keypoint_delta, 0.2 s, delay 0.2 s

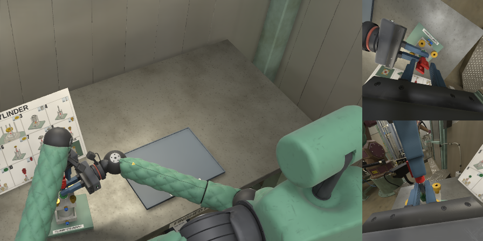R -241 1481 1012, -82 14 -55, -56 0 83, 14. L -240 1425 1012, 0 100 0, -69 0 -72, 37. Base. Camera 1656, 8 73 68, 99 -12 0

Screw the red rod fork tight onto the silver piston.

R500500500492500511508500489 L501501501541499520457499478 B500500500
